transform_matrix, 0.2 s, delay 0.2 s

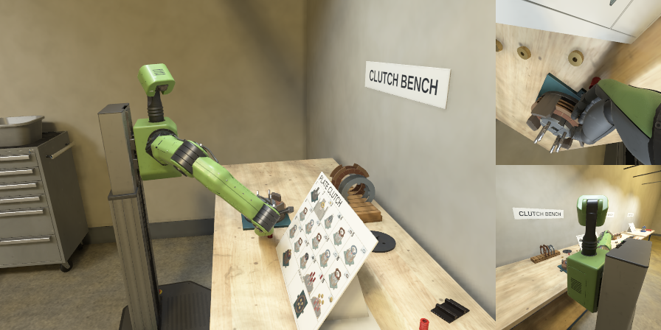R 409 -388 71, 12 99 9, 4 9 -100, 13, tips 15 33 125, 23 60 125, 6 61 125, -10 40 66. Base. Camera 154 -1524 646, 17 93 -32, 98 -19 -5
matrix: 0.992 0.037 0.122 0.409 -0.125 0.089 0.988 -0.388 0.026 -0.995 0.093 0.071; gripper: 0.013; thumb: 0.015 0.033 0.125; index: 0.023 0.060 0.125; middle: 0.006 0.061 0.125; ring: -0.010 0.040 0.066
base: 0.000 0.000 0.000

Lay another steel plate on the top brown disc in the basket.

matrix: 0.986 0.032 0.165 0.417 -0.167 0.103 0.980 -0.392 0.015 -0.994 0.107 0.080
